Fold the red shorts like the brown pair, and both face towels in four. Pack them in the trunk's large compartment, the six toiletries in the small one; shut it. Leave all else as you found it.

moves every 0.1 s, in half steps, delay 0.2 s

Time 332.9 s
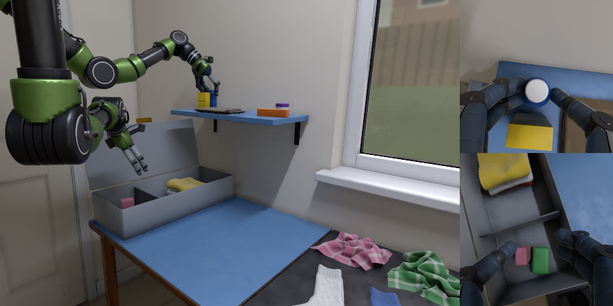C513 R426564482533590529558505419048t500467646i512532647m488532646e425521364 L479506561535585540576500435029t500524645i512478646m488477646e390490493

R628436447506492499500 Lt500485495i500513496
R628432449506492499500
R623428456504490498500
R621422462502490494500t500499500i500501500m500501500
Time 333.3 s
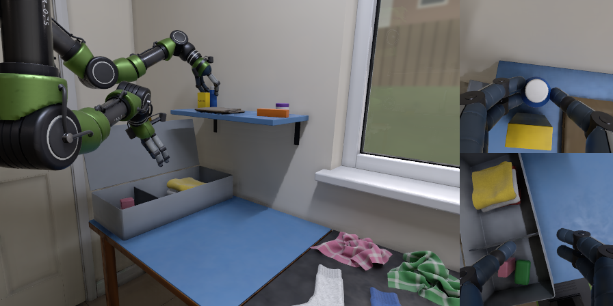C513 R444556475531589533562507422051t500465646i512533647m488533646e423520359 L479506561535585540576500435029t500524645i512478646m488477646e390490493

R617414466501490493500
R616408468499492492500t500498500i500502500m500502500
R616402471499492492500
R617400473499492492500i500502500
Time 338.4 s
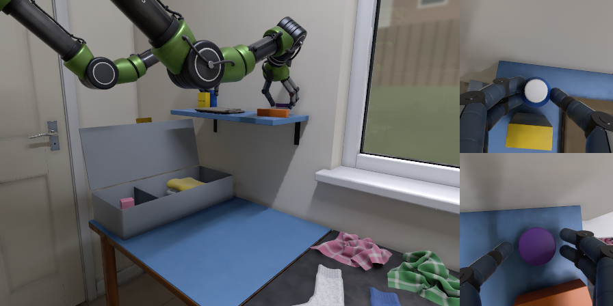C513 R544513501528590534576500435057t500462646i512537646m488536646e478489417 L479506561535585540576500435029t500524644i512478646m488477647e390491492

Rt500505500i500495500m500496500
Rt500505500i500495500m500496500
Rt500505500i500495500m500496500
Rt500505500i500495500m500496500
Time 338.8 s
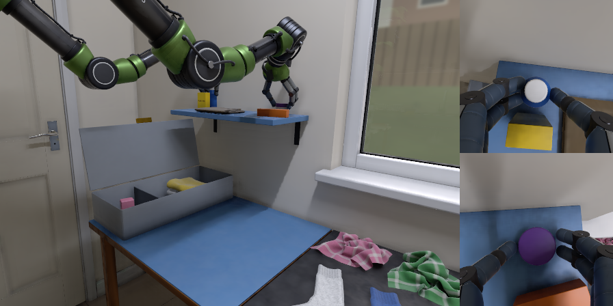C513 R544513501528590534576500435047t500467646i512531647m488532646e478489417 L479506561535585540576500435029t500524644i512478646m488477647e390491492

Rt500501500i500495500m500496500
Rt500503499i500498500m500498500
Rt500510497i500494498m500494499
Rt500517495i500490497m500490498
Rt500517495i500488497m500488497
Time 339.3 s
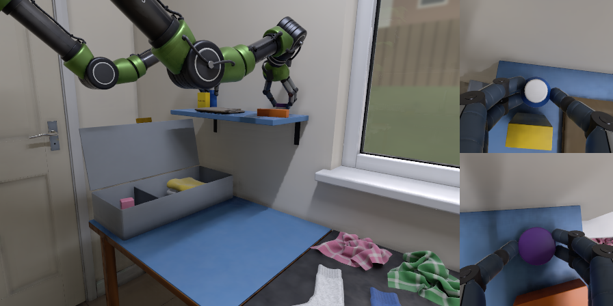C513 R544513501528590534576500435040t500471646i512527647m488528647e478489417 L479506561535585540576500435029t500524644i512478646m488477647e390491492

Rt500516495i500487497m500487497
hold
hold
hold
R494470495
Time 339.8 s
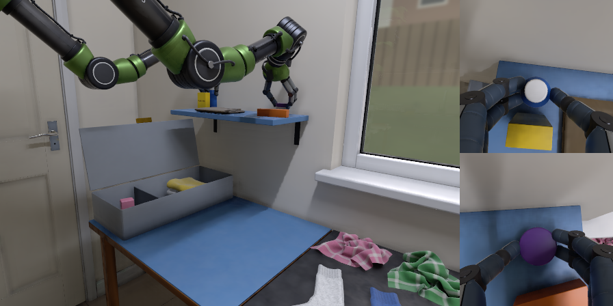C513 R544513501528590534576500435037t500473645i512527647m488528646e478489417 L479506561535585540576500435029t500524644i512478646m488477647e390491492

R489444491
R478426480501500498500
R462428467503500497500
R443438449504500495500
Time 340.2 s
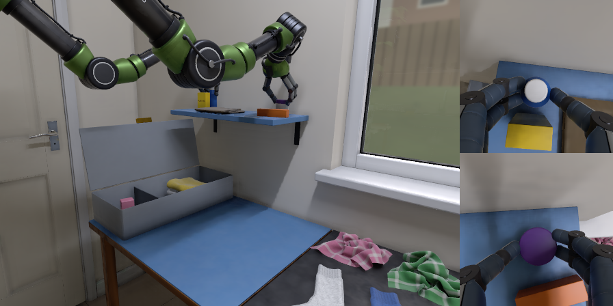C513 R543507500529590534576500435037t500473645i512527647m488528647e479488417 L480506561535585540576500435029t500524644i512478646m488477647e390490492

R425450437505500494500
R411464428507500495500
R404480428505500497500
R397496427504500498500
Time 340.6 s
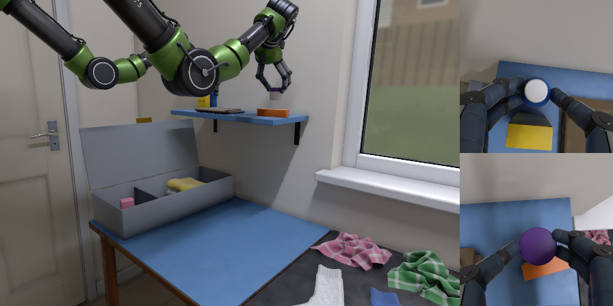C513 R533498492531588536576500435037t500473645i512527647m488528647e473496412 L479506561535585540576500435029t500524644i512478646m488477647e390491492

R390506429503500497500
R383514434
R381520440503500497500
R382526451
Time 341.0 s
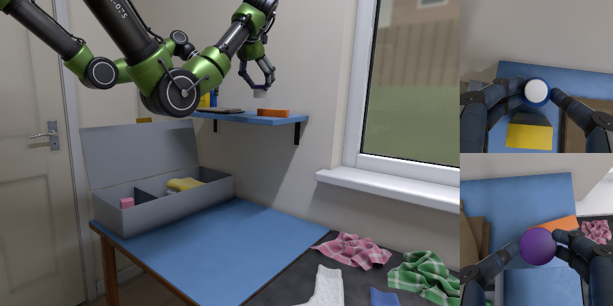C513 R517498480533586538576500435037t500473645i512527647m488528646e463506404 L479506561535585540576500435029t500524644i512478646m488477647e390490492

R388534461500502500500 Lt500486496i500514495m500513496
R392548472499504502500
R394562481499506502500
R395578490499506502500
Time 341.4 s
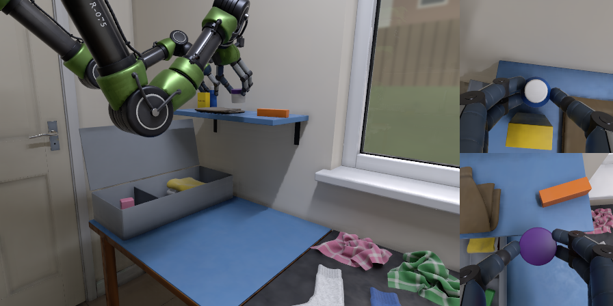C513 R500503473534586539575500434037t500473645i512527647m488528647e449514395 L479506561535585540576500435029t500524645i512479646m488477647e390490492

R394590494499506504500
R393600501499506504500
R395608505499506504500
R396610511499506502500
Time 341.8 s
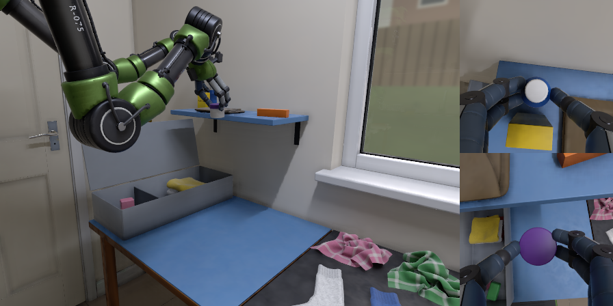C513 R484517472534587537573500431037t500473645i512527647m488528646e435519384 L479506561535585540576500435029t500524645i512479646m488477647e390490493

R398608515499506502500
R401602520499506502500
R402596526
R401588530499504502500t500514496i500486496m500486496
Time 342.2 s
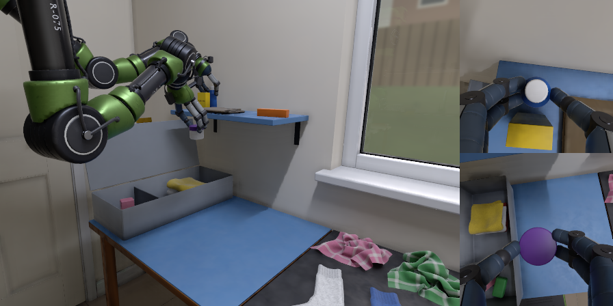C513 R468534474534587534570500429037t500473645i512527647m488528647e425521372 L479506561535585540576500435029t500524645i512479646m488477647e390490493

R401584533497504503500
R402580539
R403580540499504504500
R404578543499504504500
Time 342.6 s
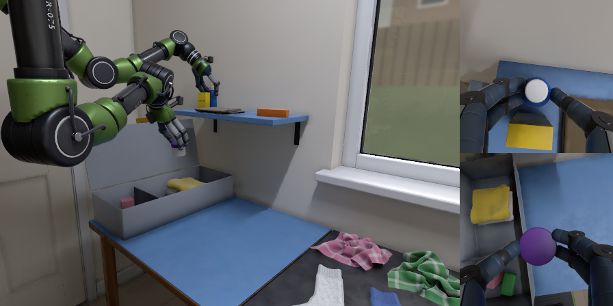C513 R453548479534588532568500427037t500473645i512527646m488528646e424521368 L479506561535585540576500435029t500524645i512479646m488477647e390490493

R408574544
R411574544497502503500
R415574545497502503500
R420574541
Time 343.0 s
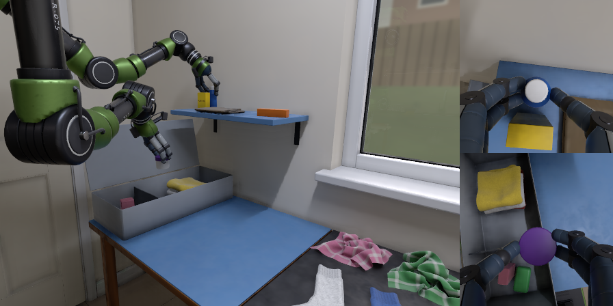C513 R440559485534589530567500426037t500473645i512527646m488528646e424521369 L479506561535585540576500435029t500524645i512479646m488477647e390490493

R425574539
R431572537
R435572535
R442568533502500501500
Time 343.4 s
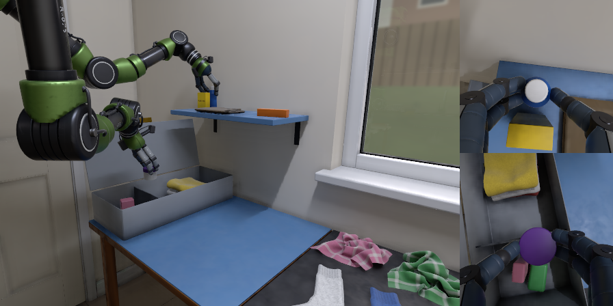C513 R426572492533590529566500425037t500473645i512527646m488528646e424521376 L479506561535585540576500435029t500524645i512479646m488477647e390490493

R448564530
R462546521 L498498499
hold
hold
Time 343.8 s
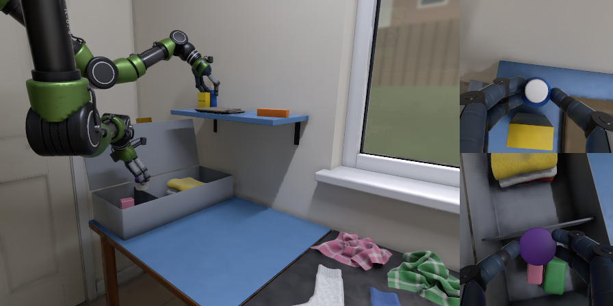C513 R419582497533590529566500425037t500473645i512527646m488528646e423520381 L479506561535585540576500435029t500524645i512479646m488477647e390490493

hold
hold
hold
hold
hold
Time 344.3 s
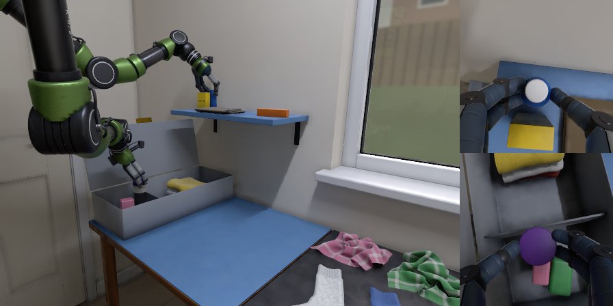C513 R417584498533590529566500425037t500473645i512527646m488528646e422520384 L479506561535585540576500435029t500524645i512479646m488477647e390490493

R501500498
hold
hold
R500498497
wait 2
R500516497
R500536497
R500556497
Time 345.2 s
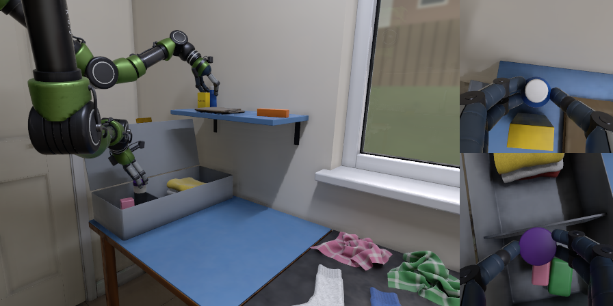C513 R417584498533590529566500425037t500473645i512527646m488528646e423520384 L479506561535585540576500435029t500524645i512479646m488477647e390490493

R500566497
R500572497
R500574497
R500570497
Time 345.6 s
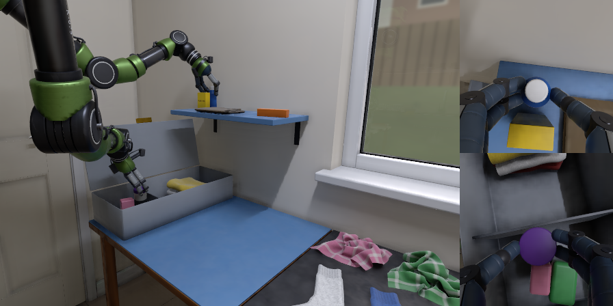C513 R417594498533590529566500425037t500473645i512527646m488528646e422520386 L479506561535585540576500435029t500524645i512479646m488477647e390490493

R498562499
R500542497500502500500
hold
hold
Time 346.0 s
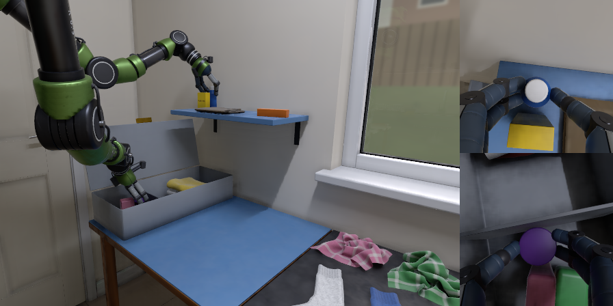C513 R417604498533590529566500425037t500473645i512527646m488528646e422519390 L479506561535585540576500435029t500524645i512479646m488477647e390490493

hold
hold
R498500499
R498504499
R497508500500498500500
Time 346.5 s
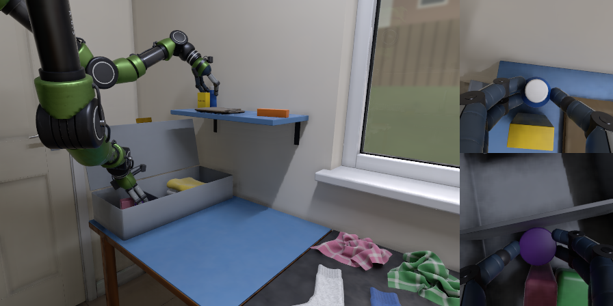C513 R417605498533590529565500424037t500473645i512527646m488528646e421519390 L479506561535585540576500435029t500524645i512479646m488477647e390490493

R498510499
R498510499
R500510497
R498508499
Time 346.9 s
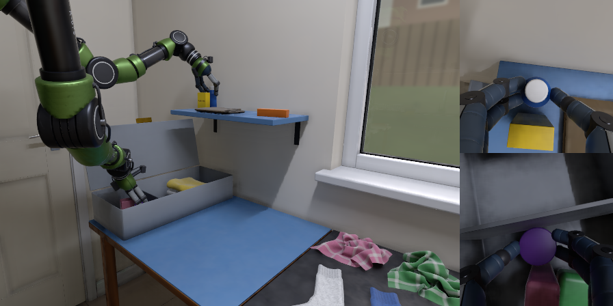C513 R417607498533590529566500425037t500473645i512527646m488528646e421519392 L479506561535585540576500435029t500524645i512479646m488477647e390490493

R500498497
hold
hold
hold
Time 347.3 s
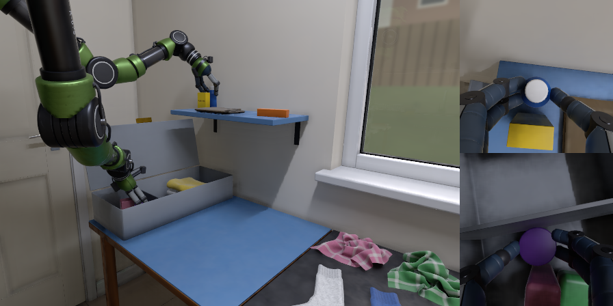C513 R417607498533590529566500425037t500473645i512527646m488528646e421519392 L479506561535585540576500435029t500524645i512479646m488477647e390490493

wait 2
Rt500513498i500488497m500487497
Rt500506499i500494499m500494499
Rt500500499i500501500m500501500
Rt500499499i500502500m500502500
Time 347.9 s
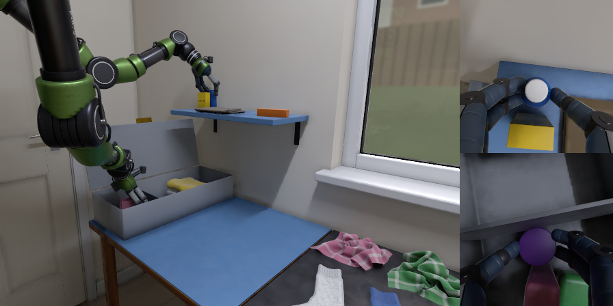C513 R417607498533590529566500425038t500472645i512526646m488528646e421519392 L479506561535585540576500435029t500524645i512479646m488477647e390490493

Rt500498500i500503500m500503500
Rt500497500i500504500m500504500
Rt500494500i500506500m500506500
Rt500494500m500504500
hold
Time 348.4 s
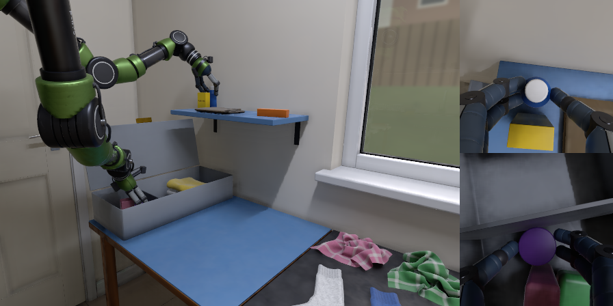C513 R417607498533590529566500425046t500468645i512531646m488532646e421519392 L479506561535585540576500435029t500524645i512479646m488477647e390490493

Ri500502500
hold
R497480497
R497454497
R500428497
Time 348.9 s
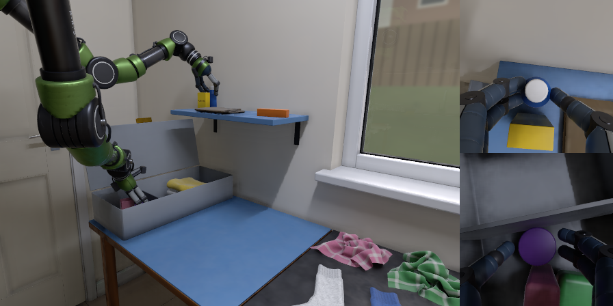C513 R417607498533590529566500425053t500464645i512534646m488534646e421519391 L479506561535585540576500435029t500524645i512479646m488477647e390490493

R500412497t500499500i500501500m500502500
R504400498
R507396495t500498500i500502500
R515398494503500500500i500502500m500502500 L498478496
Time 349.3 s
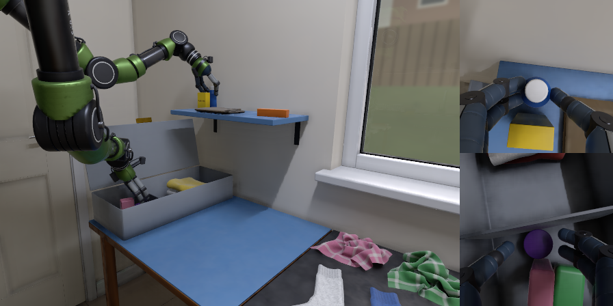C513 R417595498533590529566500425054t500464645i512535646m488535646e422520386 L479506561535585540576500435029t500524645i512479646m488477647e390490493

R522406489t500498500i500502500 L498450496
R536416480504498498500t500497500i500503500m500503500 L495420493
R550424466504496498500t500498500i500502500 L493400489
R570432451504496498500t500496500i500504500m500504500 L487398482
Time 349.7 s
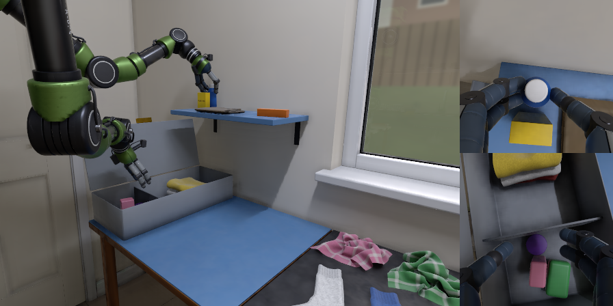C513 R420579497533590530566501425058t500462645i512537646m488537646e423520381 L479500561535585540576500435029t500524645i512479646m488477647e391489494

R586436441504496498500t500498500i500502500m500502500 L479402475
R601440432506496499500t500495500i500505500m500505500 L461422459501500498500
R607440427506496499500t500499500i500502500m500502500 L440446441503500497500
R612440426506496499500t500495500i500505500m500505500 L419470425504498498500
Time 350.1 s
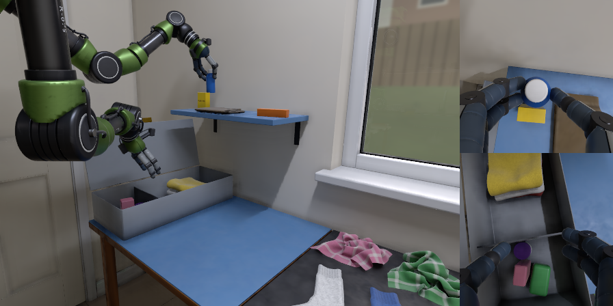C513 R433569490532589533568503427064t500458645i512540646m488540646e425521371 L476485558535584540576500435029t500524645i512479646m488477647e393486495

R611436430505494497500t500499500i500502500m500501500 L404484415504496498500
R608432436504494495500t500494500i500506500m500506500 L397500411503492497500
R603428442503494493500t500499500i500501500m500501500 L395514410501486498500
R601424448502492491500t500493500i500507500m500507500 L395532413500482500500
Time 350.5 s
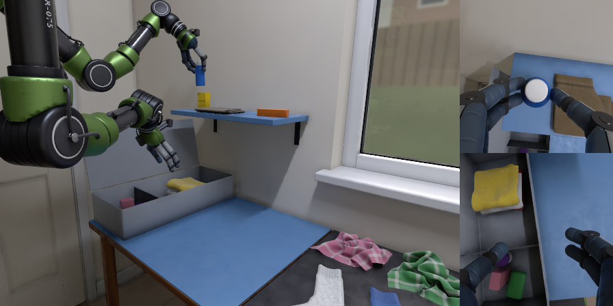C513 R451559479531587537570505429071t500455645i512544646m488544646e422521363 L464482546536583543577500436029t500524645i512479646m488477647e386495489

R600422452500492490500t500499500i500501500m500501500 L395546413500478500500
R600418455502492488500t500493500i500508500m500508500 L397558417500476500500
R602418456502492488500t500499500i500501500m500501500 L402566418497476500500
R601416461502490488500t500492500i500508500m500508500 L408574423497474500500
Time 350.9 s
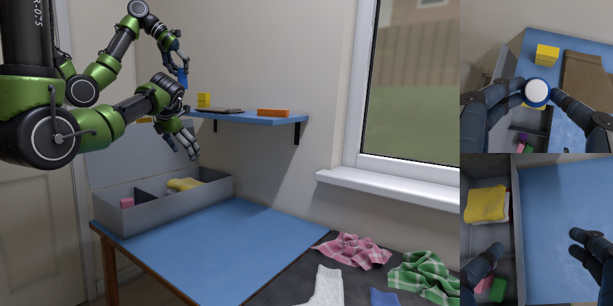C513 R467547472533585540574503432080t500451645i512548646m488548646e421521364 L448488532532582547583499444029t500524645i512479646m488477647e376508477

R603416465500490490500t500499500i500501500m500501500 L415580427497472500500
R601416471500492490500t500492500i500508500m500508500 L422588432499472502500
R600418475500492490500t500499500i500501500m500501500 L425596434497470503500
R596420480500492490500t500492500i500508500m500508500 L429606438497470503500
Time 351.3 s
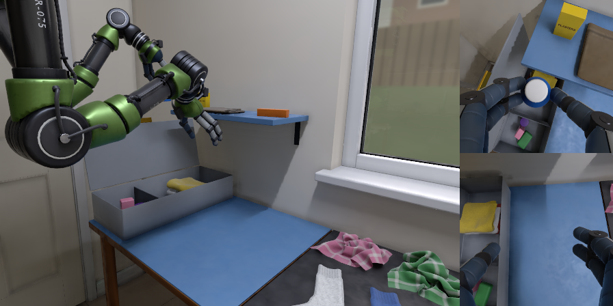C513 R483534467535583543577500437090t500446645i512553647m488553646e425521371 L434500520525583550590498457029t500524645i512479646m488477647e361517461

R594422486500492490500t500499500i500501500m500501500 L431612442497470503500
R593420493498492493500t500493500i500507500m500507500 L437616447497470503500
R595418500494492495500t500498500i500502500m500502500 L442618451499470502500
R596418508491492498500t500494500i500506500m500506500 L448618456499472502500
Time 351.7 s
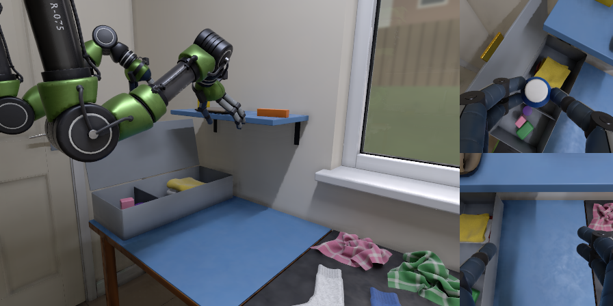C513 R498522465537581545580496440101t500440645i512558647m488558647e435520380 L424517511516584552596499472029t500524645i512479646m488477647e343521444

R597422517491492498500t500498500i500502500m500502500 L453616462499474502500
R594434527491492498500t500495500i500505500m500505500 L457614468500478500500
R586448536492492501500 L460612470500480500500
R580468544489492504500 L463612473500480500500
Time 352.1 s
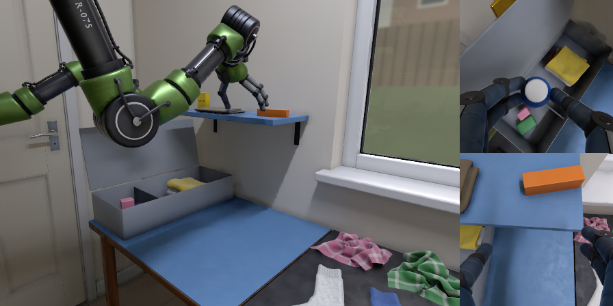C513 R512512467536582544582493444110t500436645i512563647m488563647e448516389 L417533505508585552599500485029t500524645i512479646m488477647e331520436

R572484551484494510500 L466610475500480500500
R569498558480496512500 L469608478500482500500
R566508561479496514500 L474604481501484498500
R551510549483496512500 L477600484501484498500
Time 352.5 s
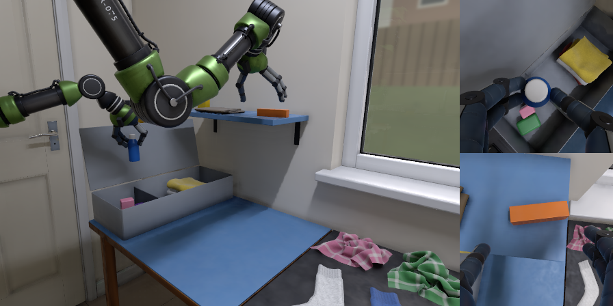C513 R526507475531587538585492448116t500433645i512566647m488566647e466505402 L411553501501585553600500498029t500524645i512479646m488477647e318517430

L480596486501484498500
R510502510 L485574490500488500500
hold
L494516495
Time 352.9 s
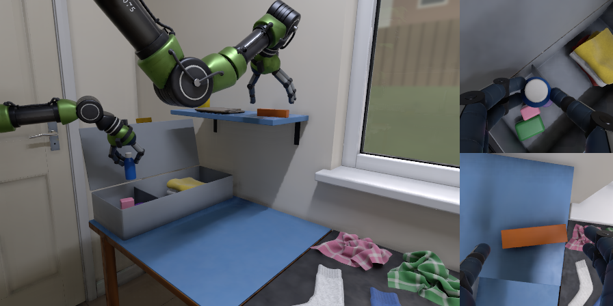C513 R532509482526591532586493450116t500433645i512566647m488566647e473498408 L408569499497585553600500506029t500524645i512479646m488477647e315516430

R497498500
hold
hold
Li500512496
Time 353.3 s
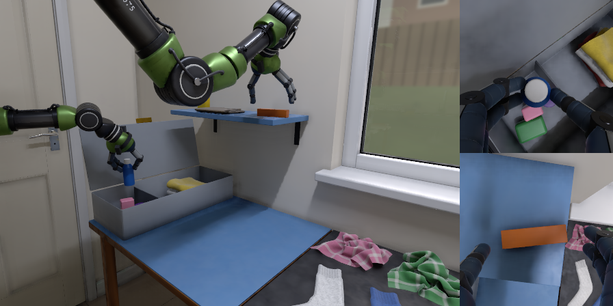C513 R532509482526591532586493450116t500433645i512566647m488566647e473498408 L408571499496585553600500507029t500524645i512479646m488477647e315516430

hold
hold
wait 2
R499504502497500500500 L496518502
R500508503495500503500t500501500m500499500 L492536504
